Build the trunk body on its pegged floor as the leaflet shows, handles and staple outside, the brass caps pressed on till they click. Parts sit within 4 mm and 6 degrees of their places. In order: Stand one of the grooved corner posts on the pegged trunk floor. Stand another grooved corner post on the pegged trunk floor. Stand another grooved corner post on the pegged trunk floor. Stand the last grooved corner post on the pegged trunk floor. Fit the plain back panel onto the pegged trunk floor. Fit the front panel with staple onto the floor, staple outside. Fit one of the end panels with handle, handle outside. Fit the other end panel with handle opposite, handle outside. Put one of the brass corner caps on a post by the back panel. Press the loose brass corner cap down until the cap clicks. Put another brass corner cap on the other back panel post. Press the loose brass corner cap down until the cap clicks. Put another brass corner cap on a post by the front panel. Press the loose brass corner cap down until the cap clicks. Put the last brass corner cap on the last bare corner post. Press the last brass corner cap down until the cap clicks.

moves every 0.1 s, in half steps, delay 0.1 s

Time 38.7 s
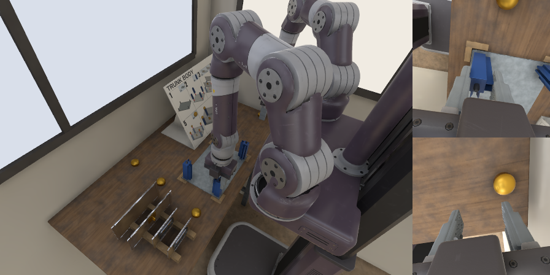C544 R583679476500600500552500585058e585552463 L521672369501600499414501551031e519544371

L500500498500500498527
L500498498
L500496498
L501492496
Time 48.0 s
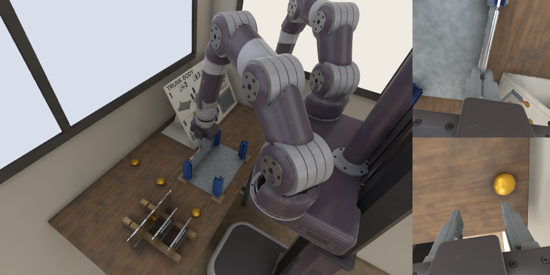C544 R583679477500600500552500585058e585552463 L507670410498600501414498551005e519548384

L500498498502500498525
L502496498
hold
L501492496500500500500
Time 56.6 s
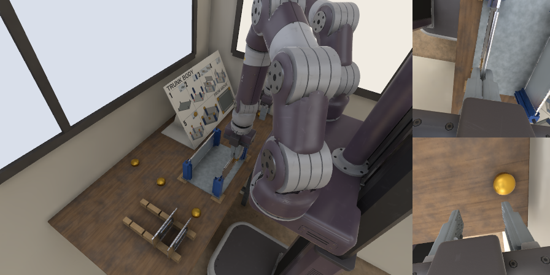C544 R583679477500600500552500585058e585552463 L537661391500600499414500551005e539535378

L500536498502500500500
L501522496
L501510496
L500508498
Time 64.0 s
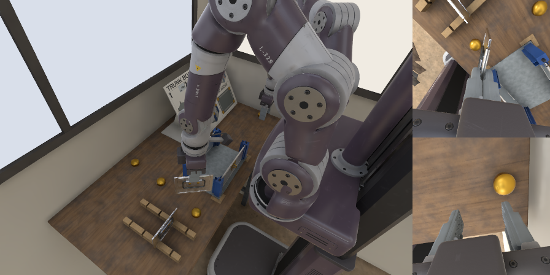C544 R583679477500600500552500585058e585553463 L500643354500600499488501599005e518519341

L513496546500538500500
L513496546500538500500
L515496546502538500500
L513496544502538500500
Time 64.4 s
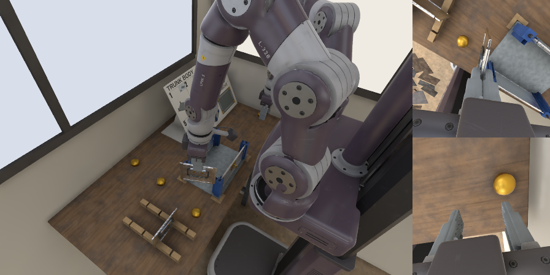C544 R583679477500600500552500585058e585553463 L503642364500600500516501599005e521519346

L514498542500538498500
L514502542500538498500
L512506539502534500500
L508514530502526500500
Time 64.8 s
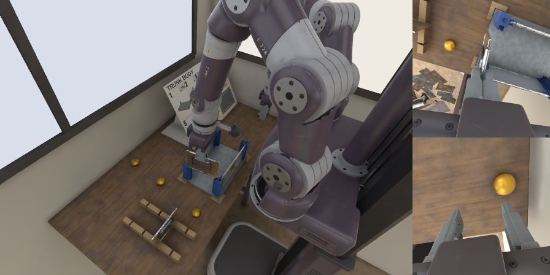C544 R583679477500600500552500585058e585553463 L506642373500600500542500591005e523520352

L507522518500516500500
L503516507
hold
hold
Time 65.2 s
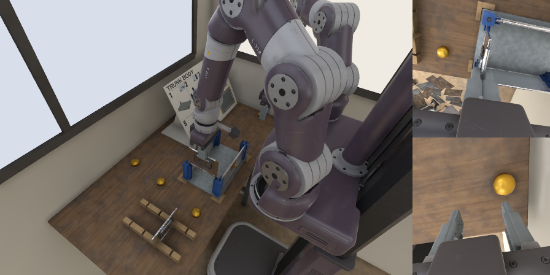C544 R583679477500600500552500585058e585553463 L507646377500600499551501586005e522523357

hold
hold
hold
L500502498
L502506498
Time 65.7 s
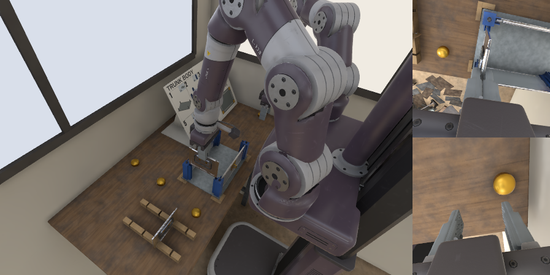C544 R583679477500600500552500585058e585553463 L507646377500600500551500586005e522523357

L502510498
L500510498
L501510496
L501510496
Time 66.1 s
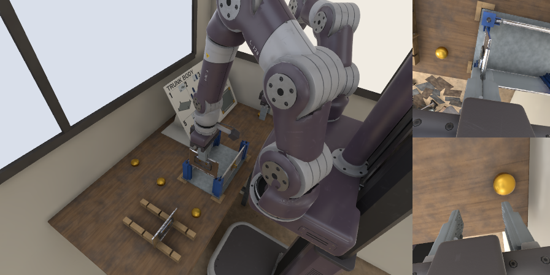C544 R583679477500600500552500585058e585553463 L507648377500600500551500586005e521525358

L500510498
L500508498
L501508496
L501508496
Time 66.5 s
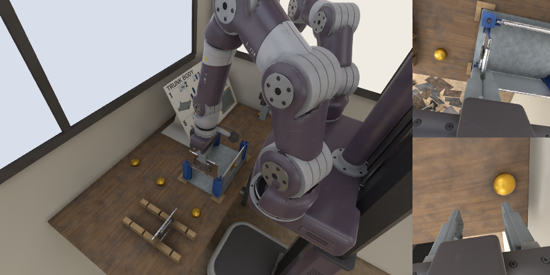C544 R583679477500600500552500585058e585553463 L507650377500600500551501586005e520526360

hold
hold
L500502498
L502518498
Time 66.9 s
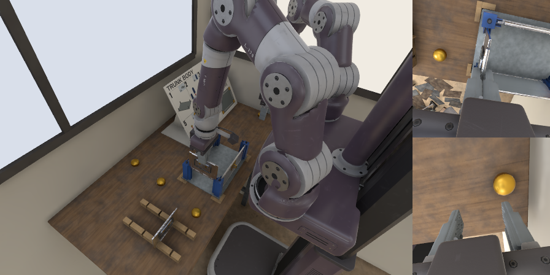C544 R583679477500600500552500585058e585553463 L507652377500600500551500586005e519527360

L502536498
L500548498
L500552498
L501552496
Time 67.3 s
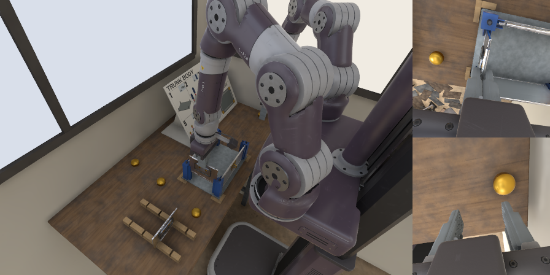C544 R583679477500600500552500585058e585553463 L507657377500600499551501586005e517533365

L503546496
L500530498502500500500
L500516498
L500508498
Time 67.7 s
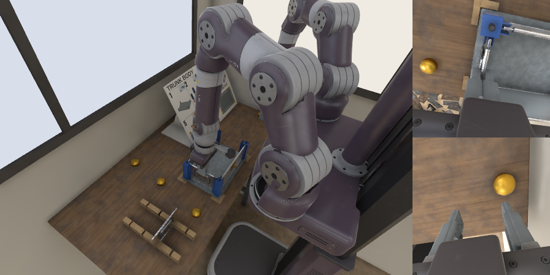C544 R583679477500600500552500585058e585552463 L507669377500600500551500586005e513542369

L500506498
L501504496
hold
hold
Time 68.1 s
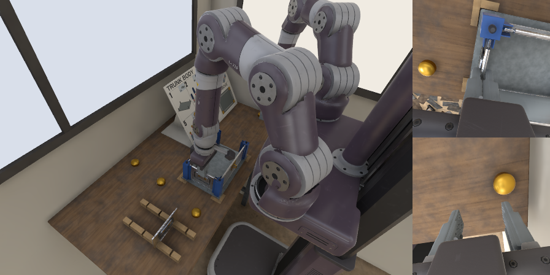C544 R583679476500600500552500585058e585553463 L507670377500600500551500586005e513543369

hold
L500500498500500500525
L500498498
L500496498
